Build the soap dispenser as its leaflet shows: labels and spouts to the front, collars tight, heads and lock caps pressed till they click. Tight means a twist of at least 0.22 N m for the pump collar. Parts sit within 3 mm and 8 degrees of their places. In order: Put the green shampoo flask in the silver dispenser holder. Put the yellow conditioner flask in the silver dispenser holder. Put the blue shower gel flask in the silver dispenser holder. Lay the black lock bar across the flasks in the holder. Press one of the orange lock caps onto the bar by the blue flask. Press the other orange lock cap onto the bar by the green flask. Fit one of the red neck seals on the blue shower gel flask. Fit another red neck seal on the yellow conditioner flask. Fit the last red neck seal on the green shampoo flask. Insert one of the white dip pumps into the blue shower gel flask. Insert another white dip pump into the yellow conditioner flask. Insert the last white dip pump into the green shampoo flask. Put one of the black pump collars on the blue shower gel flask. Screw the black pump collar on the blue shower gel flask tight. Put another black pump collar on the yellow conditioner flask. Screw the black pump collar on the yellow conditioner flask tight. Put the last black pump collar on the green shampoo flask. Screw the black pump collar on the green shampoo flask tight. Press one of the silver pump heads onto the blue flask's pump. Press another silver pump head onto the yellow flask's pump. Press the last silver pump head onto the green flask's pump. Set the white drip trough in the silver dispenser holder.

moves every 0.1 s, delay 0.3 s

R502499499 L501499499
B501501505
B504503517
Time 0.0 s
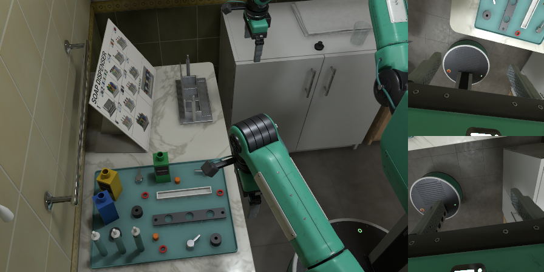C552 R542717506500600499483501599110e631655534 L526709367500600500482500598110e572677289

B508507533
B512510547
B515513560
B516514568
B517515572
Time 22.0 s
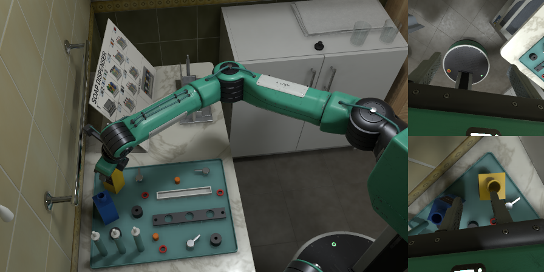C552 R429758415469594514540500592046e523711462 L537709295500600500444500583110e611677242

hold
hold
hold
R501502506
R501506513
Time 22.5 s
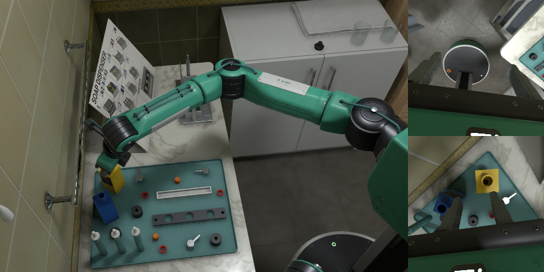C552 R431753414469594514540500592046e523709463 L537709295500600500443500583110e611677242

R500511518
R498515517
R496519512
R495519506
R496516502
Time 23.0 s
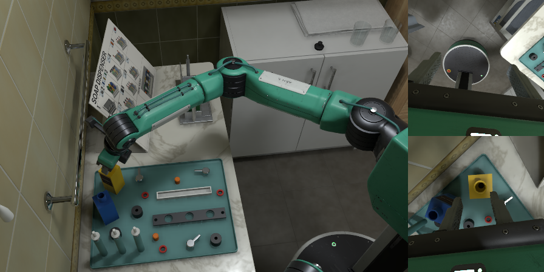C552 R430757421469594514540500592046e525710466 L537708295500600500444500583110e611677242

R497510501
R499504501
hold
hold
R502499500500500500466
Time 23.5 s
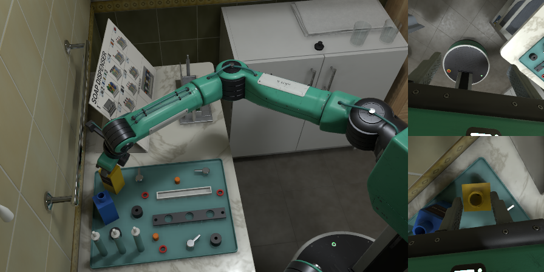C552 R428765423469594514540500592046e524713465 L537709295500600500443500583110e611677242

hold
hold
hold
hold
hold
hold
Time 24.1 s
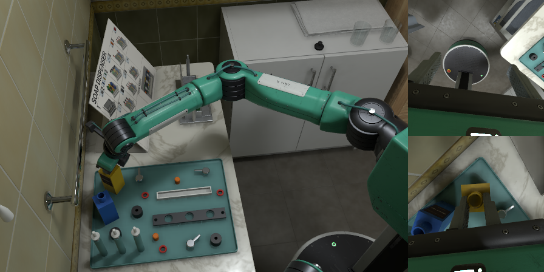C552 R428765423469594514540500592024e525713465 L537709295500600500444500583110e611677242

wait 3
R504487502500498500500
R508476505500495500500
R518467513500487500500
R528465520500479500500
R533466527500474500500
R533470528500472500500
R530474527500471500500
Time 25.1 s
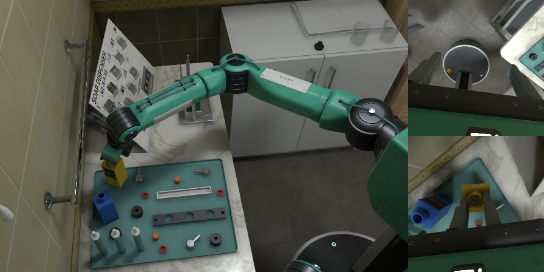C552 R434754428467594508523500597024e531709475 L537709295500600500444500583110e611677242

R528476526500471500500
R527478526500470500500
R527479527501470500500
R527480528501471500500
R526480528500471500500
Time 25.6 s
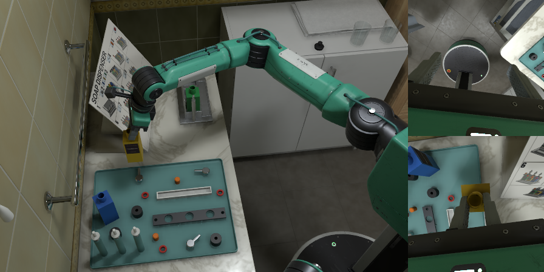C552 R449742442467594490472500596024e548702492 L537709295500600500443500582110e611677242

R525481528500471500500e519497513
R524483529501471500500
R523483530501471500500
R524483532501471499500
R524484532500471499500
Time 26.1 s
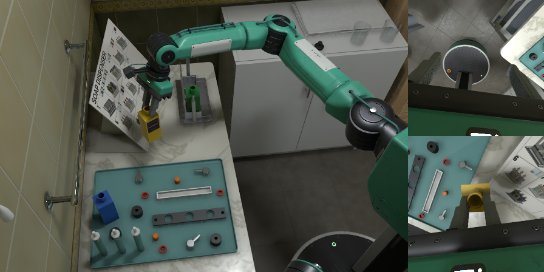C552 R462733456476594475427500569024e561699501 L537709295500600500443500582110e611677242

R524484534500471500500
R524485537500471500500
R525486540501472500500
R525487545501472500500e504503502
R525489549500473500500
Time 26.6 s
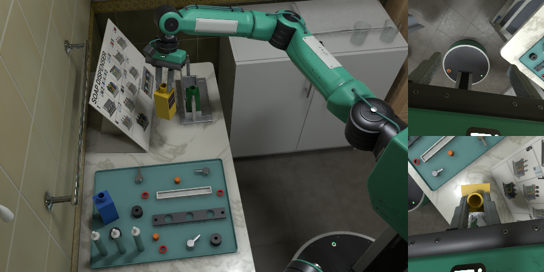C552 R474725474493594466403500522024e568697504 L537709295500600500444500583110e611677242

R524493552500478500500
R522499554501485500500e507492502
R520506554501493500500e511485503 L502499499
R517515551e507487503
R513527543
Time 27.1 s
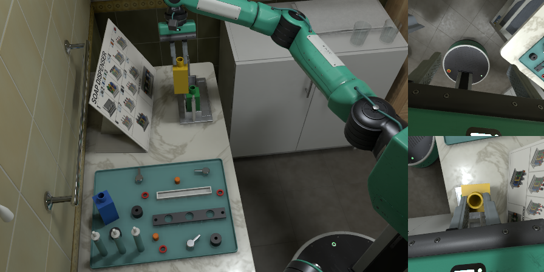C552 R486722499506594466402500481024e571696506 L537709295500600500443500582110e611677242

R508540532
R505548519501500499500
R503548508
R502539502
R503527500
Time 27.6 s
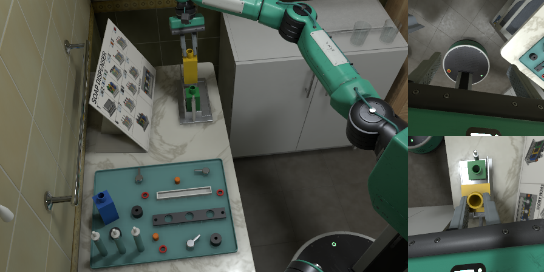C552 R491739519507594466402500479024e576694507 L537709295500600500443500582110e611677242

R503513499
hold
hold
hold
R501498500
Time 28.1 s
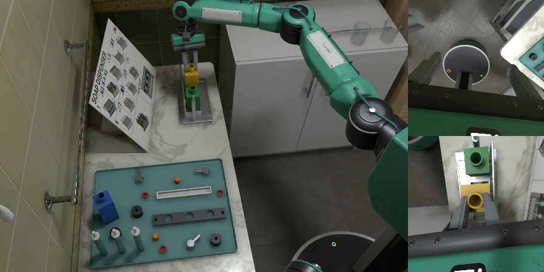C552 R491752519507594467402501479024e576695507 L537709295500600500444500583110e611677242

R499498499498499500500
R497499498497499500500
R498501498
R500503500
R502503500
R502503499
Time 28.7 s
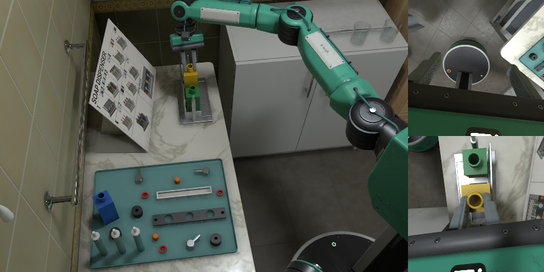C552 R490753519508593465402500479024e574695507 L537709295500600500443500583110e611677242

R502503499
R501503500
R501503500
R502503499
R502504499
